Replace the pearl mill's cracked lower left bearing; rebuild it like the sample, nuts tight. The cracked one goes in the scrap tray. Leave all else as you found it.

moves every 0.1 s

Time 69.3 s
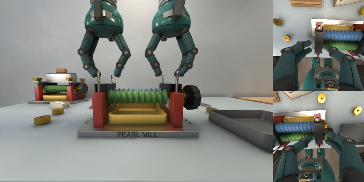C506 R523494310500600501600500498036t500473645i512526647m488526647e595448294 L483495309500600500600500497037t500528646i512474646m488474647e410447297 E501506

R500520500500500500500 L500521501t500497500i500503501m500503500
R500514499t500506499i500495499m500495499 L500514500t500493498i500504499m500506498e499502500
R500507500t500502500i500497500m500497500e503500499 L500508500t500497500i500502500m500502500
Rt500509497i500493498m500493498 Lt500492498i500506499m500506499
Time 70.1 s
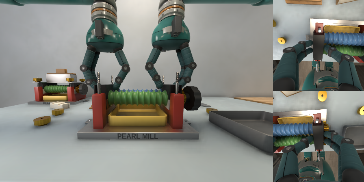C506 R523501310500600501600500498029t500476645i512522647m488523647e596451294 L483503309500600500600500497029t500524645i512478647m488477647e409449297 E501506

Ri500495500m500494500
Ri500499500m500499500 L500500500i500502500
Rt500517494i500488495m500488495 Lt500484495i500512496m500512497
Rt500533484i500476489m500476488 Lt500469485i500524490m500524491
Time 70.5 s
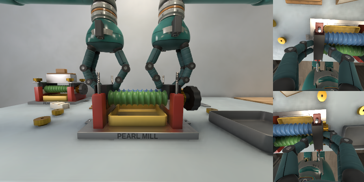C506 R523501310501600501600499498024t500477645i512518646m488518647e596451294 L483502309500600500600500497025t500522645i512481647m488479646e409449297 E501506

Rt500540475i500468483m500468482 Lt500460475i500533483m500532485
Rt500538477m500469484 Lt500463476
Ri500468484m500468484 Lt500463477i500534482m500531485
hold
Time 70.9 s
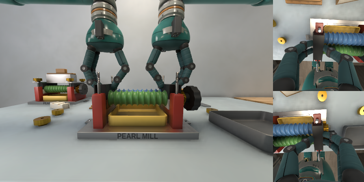C506 R523501310500600501600500498020t500480644i512517645m488517646e596451294 L483503309500600500600500497020t500518643i512481646m488481645e409449297 E501506

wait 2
R500498500 L500498500
R500488500 L500489500
R500476500 L500478500
R500468500 L500470499
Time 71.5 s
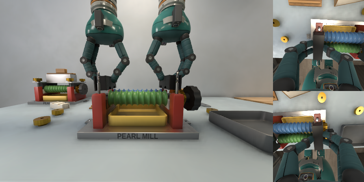C506 R523494310500600501600500498020t500480644i512517645m488517646e595449294 L483496309500600500600500497020t500518643i512481646m488481645e410447297 E501506

R501465501 L500468499
R505466505 L497468501
R511473510 L493474503
R522491519 L486492506
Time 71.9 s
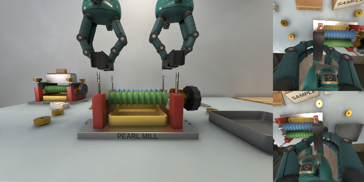C506 R527481313500600501600500498020t500480644i512517645m488517646e595443292 L481485310500600500600500497020t500518643i512481646m488481645e410442295 E501506

R531509527 L479510509
R535520532499500500500 L473525512
R534524531 L469534514
R528531525e516514494 L466538514
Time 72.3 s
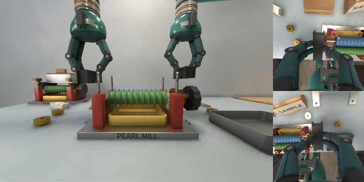C506 R541490326500600499600500498020t500480644i512517645m488517646e603449290 L469496315500600500600500497020t500518643i512481646m488481645e401448292 E501506

R520537518 L467538513e476518488
R512545511 L472539511500499501500e479516489
R506547504 L480537509e485513492
R502543500 L489534504t500464478m500532484
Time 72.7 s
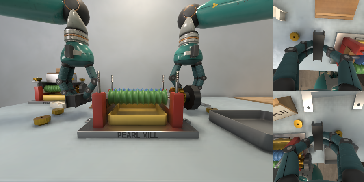C506 R546509330501600499600499498020t500480644i512517645m488517646e607456289 L458512320500600500600500498020t500518643i512481646m488481645e392455288 E501506

R500531500 L496525501
R499521499 L500517500
R500515499 L501513500
R500507500 L501507500
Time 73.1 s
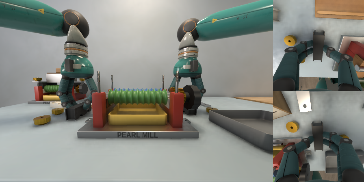C506 R546518330501600500600499498020t500480644i512517645m488517646e608461289 L458519320500600500600500498020t500518643i512481646m488481645e391459288 E501506

R500502500
hold
hold
R500501500t500520491i500483493m500483493 L500501500t500480492i500519493m500517494
Rt500501500i500499500m500499500 Lt500501500i500501500m500501500
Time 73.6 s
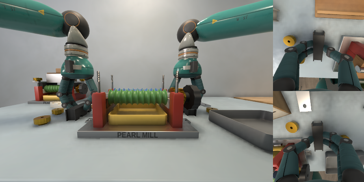C506 R546518330500600500600500498021t500480644i512517645m488517646e608461289 L458519320500600500600500498021t500519644i512481646m488481646e391459288 E501506

Rt500499500i500501500m500501500 Lt500501500i500499500m500499500
Rt500498500i500503500m500503500 Lt500502500i500497500m500497500
Rt500497500i500504500m500504500 Lt500502499i500496500m500496500
R500498501 L499498500i500496500m500496500
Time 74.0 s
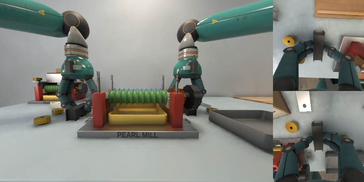C506 R546518330501600500600499498028t500476644i512521646m488521646e608461289 L458520320499600500600500498027t500522644i512478647m488478646e391459288 E501506

R500489501t500498500 L500489500t500502500
R500480500500502500500i500504500m500504500 L500477500i500496500
R500478498500514500500t500498501i500504501 L500465499t500502501m500498500
R500480496500527500500t500497501m500504500 L501457500t500503502i500498500m500498501
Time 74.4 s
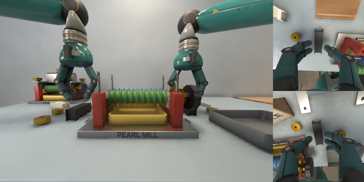C506 R546510330500600500599500484033t500474645i512525646m488525646e608458289 L458508320500600500600500498033t500524644i512474647m488475646e391455287 E501506

R501484492500533500500i500503500 L504456500500497500500
R501486489500535500500t500497500i500503500m500503500 L507458500500494500500t500503501
R501488485499536500500t500498500i500502500 L513465500500489500500e514482505
R500491482499536500500i500502500e506489492 L519473500500483500500t500502500i500499500m500499500e516484507
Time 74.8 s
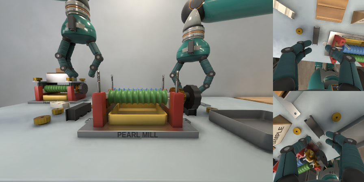C506 R546504324500600500578500437039t500471645i512527646m488528646e610455286 L462492320500600500599500510037t500527645i512474647m488474647e395448288 E501506

R501492481500537499500 L525481501500478500500e520487510
R501491481500537500500t500498500i500502500m500502500 L529487501500474500500e524488512
R501491481500536500500 L533493501500470500500m500499500
R501491481500536500500 L536497501500467499500t500501500i500499500
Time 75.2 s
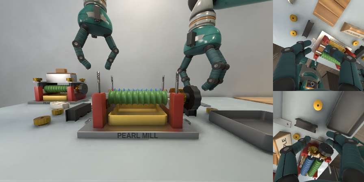C506 R546501316499600501534501406042t500470645i512529646m488529646e613450282 L475487320500600500587500549038t500528646i512473647m488473647e406443293 E501506

R501492481500535500500i500501500 L537501501500466499500
R501493483499532500500 L538501501500466500500t500501500i500499500m500499500
R501496490499519500500 L538501502500465500500
R500499497500507500500 L538501502500465500500t500501500i500499500m500499500e533491507
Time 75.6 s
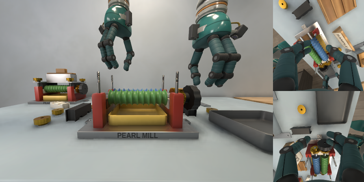C506 R547499310499600501498501400043t500469645i512530646m488529646e615448279 L491487321499600500551501586040t500529646i512472647m488472647e420440298 E501506

L535503502498468500500e533493506
R500500500 L531504501495472501500e533497506
L524508502489477502500
L518512503483482503500
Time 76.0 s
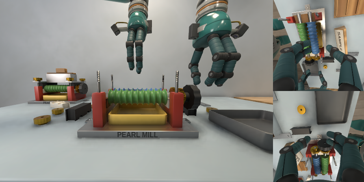C506 R547498310499600501498501400043t500469645i512530646m488529646e615447279 L504490321498599487515513598041t500530646i512471647m488472647e434439301 E501506

L513516503477488503500
L509517503474492502500
R500500500 L505518503474495501500
L502517502476497500500e527526506
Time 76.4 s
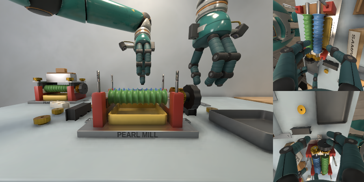C506 R547498310499600501498501400043t500469645i512530646m488529646e615447279 L507496321498587451503549587041t500530646i512471647m488472647e447450305 E501506

L501512501483499500500e523516503
L501505501491500500500e515506500
L500502500496500500500
L500501500
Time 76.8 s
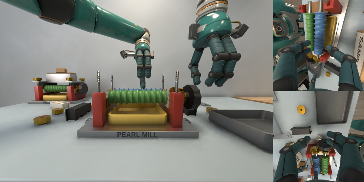C506 R547498310499600501498501400043t500469645i512530646m488529646e615447279 L507499321498580440503560580041t500530646i512471647m488472647e454454306 E501506

hold
hold
hold
L500509495
L500517490499500500500
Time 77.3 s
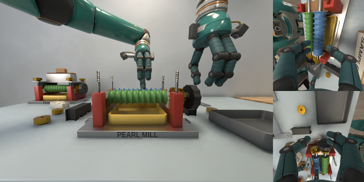C506 R547498310499600501498501400043t500469645i512530646m488529646e615447279 L507501320498580440502560580041t500530646i512471647m488472647e453455306 E501506

L500519488
L500516489i500501500m500501500
L500512492t500495499i500504499m500504499
L500506495t500497500i500504500m500504500
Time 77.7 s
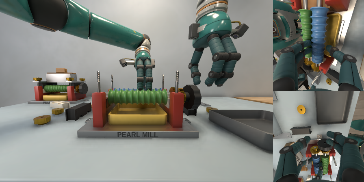C506 R547498310499600501498501400043t500469645i512530646m488529646e615447279 L508507316498580439503561579038t500528645i512473646m488473646e449458307 E501506

L500502498t500495500i500505500m500505500
Lt500496500i500499500m500499500
Lt500490497i500508498m500507498
Lt500474489i500521493m500521493
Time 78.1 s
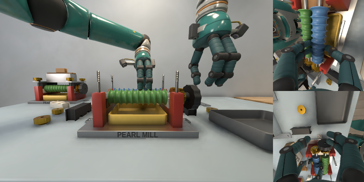C506 R547498310499600501498501400043t500469645i512530646m488529646e615447279 L508507316498579439503561579034t500525645i512474646m488474646e449458307 E501506

Lt500462478i500533486m500533486
Lt500461477i500534485m500534485
Lt500461477i500535485m500535485
hold
Lt500462478i500535484
L500499500
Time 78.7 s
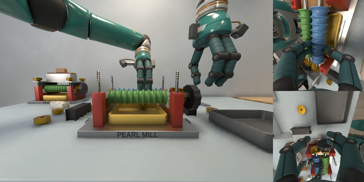C506 R547498310499600501498501400043t500469645i512530646m488529646e615447279 L508508315498579439503561579031t500523644i512475646m488475646e449458307 E501506

L500491500
L500481500501500500500
L500473499506500500500
L500469499512500500500
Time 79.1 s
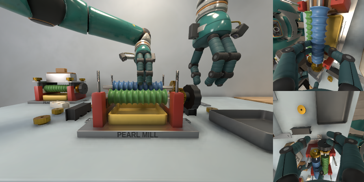C506 R547498310499600501498501400043t500469645i512530646m488529646e615447279 L507501315498582442502558582031t500523644i512475646m488476646e448454306 E501506

L500465499519500500500
L499465500525500499500
L497468503526500499500
R499498500 L494473506524500499500
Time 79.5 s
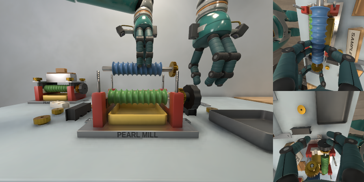C506 R547498310499600501498501400043t500469645i512530646m488529646e615447279 L507488317499596473503527596031t500523644i512475646m488476646e440438301 E501506

R497490500 L491481512520500500500
R493481499 L487488517516500500500
R481478497e484487509 L482499525511500499500
R468481495e474486516 L478508532507499499500
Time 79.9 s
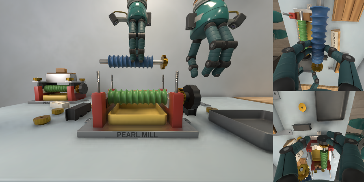C506 R543492309499600501498501400043t500469645i512530646m488529646e611444281 L501483324500600497503503600031t500523644i512475646m488475646e433432298 E501506

R458486495499500499500e466487521 L474515538503499500500
R454490494 L472519542
R453493493 L471521543
R456496493 L471521542e497515506
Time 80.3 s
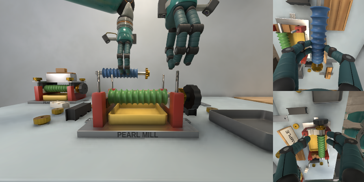C506 R524487307500600500498500400043t500469645i512530646m488529646e596439290 L490491342500600499502501600031t500523644i512475646m488475646e429439300 E501506

R464505494 L472521542e500514505
R473514496 L473521541
R484520498500499500500 L475523539
R493519499 L478525534
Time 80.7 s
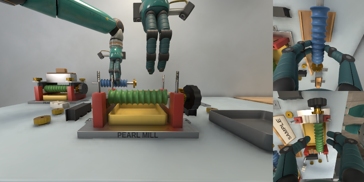C506 R512492305501600500498500400043t500469645i512530646m488530646e585440295 L479501360500600499502501600031t500523644i512475646m488475646e431446303 E501506

R498514499 L485524522t500462479m500535484
R500507499 L493521510
R500503499 L498513503
L500506501
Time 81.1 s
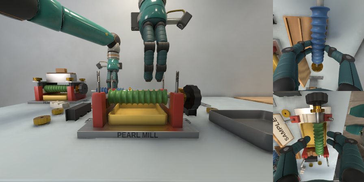C506 R511496305500600500499500400043t500469645i512530646m488530646e585442296 L474511366500600499502501600031t500523644i512475646m488475646e432452305 E501506

R500500500 L501502500
hold
L500499500
hold
hold
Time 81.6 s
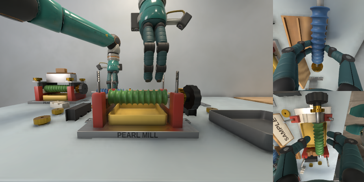C506 R511496305500600500499500400043t500469645i512530646m488530646e585442296 L474512367500600500502500600031t500523644i512475646m488475646e432453305 E501506

hold
R501510500 L501507499501499499500
R501520500 L502514498501499498500
R500524500500501501500 L501516499500500498500
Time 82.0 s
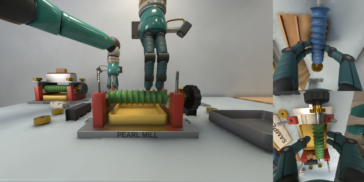C506 R511501305500600500498500400043t500469645i512530646m488530646e585444297 L475516366502600500501500600031t500523644i512475646m488475646e431454305 E501506

R500521500t500502500i500498500m500498500 L500512500t500471486i500527489m500527489
R501515500t500506499i500495499m500495499 L500507500t500489497i500510498m500510498
R500508499t500502500i500497500m500498500 L500502499t500501500i500499500m500499500
Rt500504501i500496501m500496501 Lt500502500i500498500m500498500
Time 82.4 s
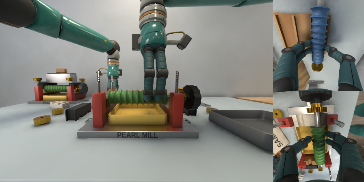C506 R511507305499600501498500400037t500473645i512527646m488527646e586448298 L475518366503600500502499600034t500525645i512474647m488474647e430456306 E501506

Rt500503501i500496501 L500501500t500502500i500497500m500497500
Rt500499500m500496500 Lt500502500i500498500
Rt500509497i500493498m500493498 Li500498500m500498500
Rt500525490i500481493m500481493
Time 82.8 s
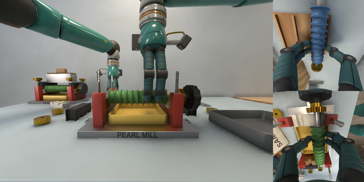C506 R511507305499600500498500400034t500474645i512525647m488525646e586448298 L475519366503600500502500600039t500527644i512471647m488471647e430456306 E501506

Rt500539479i500470486m500470487
Rt500541477i500467485m500467486
Rt500541477i500466485m500467486
R500500500 L500499500
L500497500t500501500
L499488500t500502501
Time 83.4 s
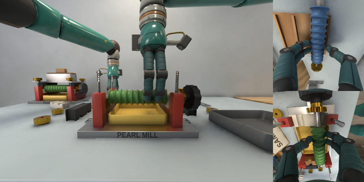C506 R511507305499600501498501400031t500476644i512524646m488524646e586448298 L475518366503600500502500600040t500528644i512471647m488471647e430456305 E501506

R500498500 L499478499500503500500
R500491500 L500475495500515500500t500502501
R500482500 L502477490500528501500
R500475500 L503482482500535501500
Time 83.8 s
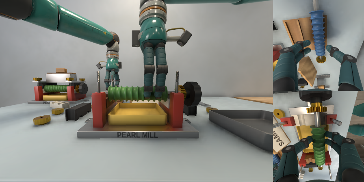C506 R511504305499600500498500400031t500476644i512524646m488524646e586446297 L475509364502600500523500597042t500530645i512471647m488471647e429452304 E501506

R501471500 L503488475500536501500i500501500m500501500
R505466503 L503492471500536501500
R510463506e506483491 L504492469500536501500t500499500
R519468509e513486489 L504492468499536501500
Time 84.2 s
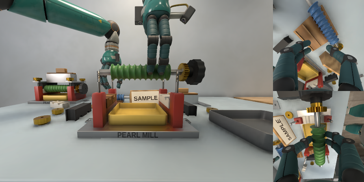C506 R513490306499600501498501400031t500476644i512524646m488524646e587440295 L476504352501600500570500571041t500530646i512471647m488472647e421448302 E501506

R526476512e519493489 L504492469499536500500m500501500
R534486517e525499488 L504492470500536500500i500501500
R540493521 L504493470500536501500t500499500
R544497523 L504493472500533501500m500501500e491493494
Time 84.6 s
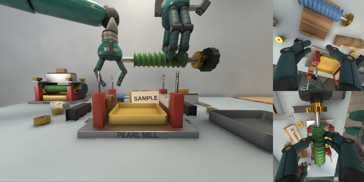C506 R528483313499600500497500400031t500476644i512524646m488524646e597439289 L478501339500600500597500524040t500529646i512472647m488472647e415446299 E501506

R545498523 L504494476499528500500i500501500
R546499524 L502496485499517500500
R545499524 L500499495500506500500
R545499524
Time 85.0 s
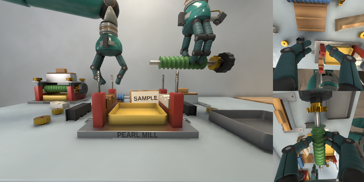C506 R547483323499600500498500400031t500476644i512524646m488524646e608443284 L479499332499600500600501497038t500528646i512473647m488473647e413445298 E501506

R546499524
R545499523501499500500
R544500523e511501490
R541503521
